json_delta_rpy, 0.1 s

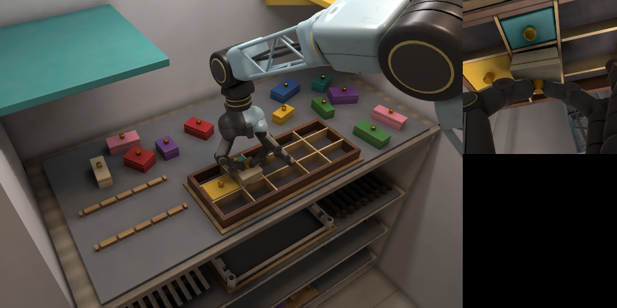R 736 19 92, -21 4 -98, -53 -84 8, 10, tips 0 -20 157, 30 97 176, 0 13 160, -30 107 171. Camera 316 611 793, 46 -58 -67, -78 -63 0

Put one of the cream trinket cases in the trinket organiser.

{"arm": {"position": {"x": 0.7, "y": -1.5, "z": -8.4}, "rotation": {"roll": 1.9, "pitch": 0.6, "yaw": 0.0}, "grip": 0.00}}
